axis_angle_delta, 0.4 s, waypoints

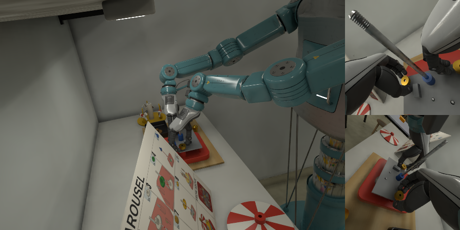R 598 -138 880, 0 0 -100, 19 98 0, 31, tips 15 24 124, 24 69 125, 6 70 125. L 586 -14 880, 0 0 -100, -86 -52 0, 31, tips 15 -24 124, 24 -70 125, 7 -70 125. Base. Camera 624 678 1338, -3 -90 -44, -99 9 -13

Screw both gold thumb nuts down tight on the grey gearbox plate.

right position: 0.0 0.0 0.0; rotation: -0.66 -0.14 -0.74 0.2; gripper: 1.0; thumb: 0.0 1.3 0.0; index: 0.0 -1.1 0.0; middle: 0.0 -1.3 0.0
left position: 0.0 0.0 0.0; rotation: 0.06 -0.02 -1.00 0.6; gripper: 0.9; thumb: 0.0 -1.3 0.0; index: 0.0 1.2 0.0; middle: 0.0 1.3 0.0
base: 0.0 0.0 0.0
